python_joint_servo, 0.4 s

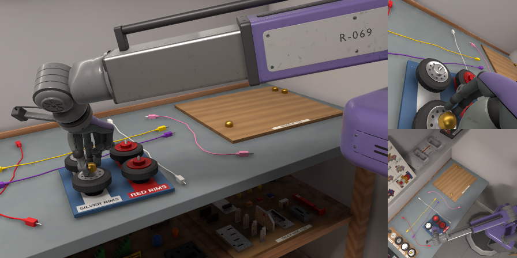R joints -52 80 192 -37 -86 100, 544 462 77, -1 0 -100, 73 -68 0, 29, tips 15 26 122, 24 69 123, 7 69 123, -9 31 76, -18 31 67. Torso joints 714. Base. Camera -196 693 447, 77 -52 -37, -57 -82 -3
arm.servo_j([-0.916, 1.399, 0.192, -0.639, -1.494, 1.747])
arm.gripper.move(0.029)
arm.move_thumb(0.015, 0.026, 0.122)
arm.move_index(0.024, 0.069, 0.123)
arm.move_middle(0.007, 0.069, 0.123)
arm.move_ring(-0.009, 0.031, 0.076)
arm.move_little(-0.018, 0.031, 0.067)
torso.move(0.714)
base.move(0.000, 0.000, 0.000)

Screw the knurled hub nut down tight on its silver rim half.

arm.servo_j([-0.847, 1.377, 0.112, -0.523, -0.945, 0.968])
arm.move_thumb(0.015, 0.025, 0.122)
arm.move_index(0.024, 0.070, 0.123)
arm.move_middle(0.006, 0.070, 0.123)
arm.move_ring(-0.009, 0.031, 0.078)
arm.move_little(-0.018, 0.032, 0.069)
